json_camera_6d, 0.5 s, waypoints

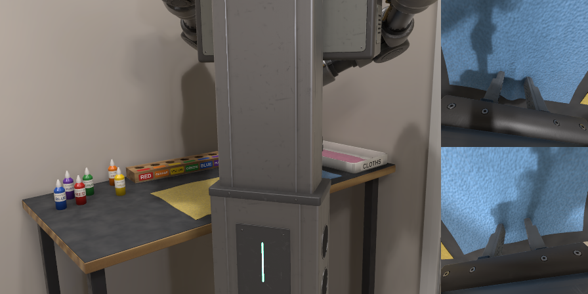R 243 88 1370, 4 97 24, 82 -17 54, 37. L 145 59 1512, 5 97 22, -83 16 -54, 37. Base. Camera 425, -4 -97 -23
{"right": {"position": [0.243, 0.088, 1.370], "rotation": [-0.566, -0.173, 0.806, 0.824, -0.165, 0.542], "gripper": 0.037}, "left": {"position": [0.145, 0.059, 1.512], "rotation": [0.561, 0.161, -0.812, -0.827, 0.164, -0.538], "gripper": 0.037}, "base": [0.000, 0.000, 0.000]}

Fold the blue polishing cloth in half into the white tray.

{"right": {"position": [0.243, 0.091, 1.371], "rotation": [-0.565, -0.172, 0.807, 0.824, -0.157, 0.544], "gripper": 0.032}, "left": {"position": [0.145, 0.061, 1.513], "rotation": [0.561, 0.160, -0.812, -0.826, 0.164, -0.539], "gripper": 0.031}, "base": [0.000, 0.000, 0.000]}
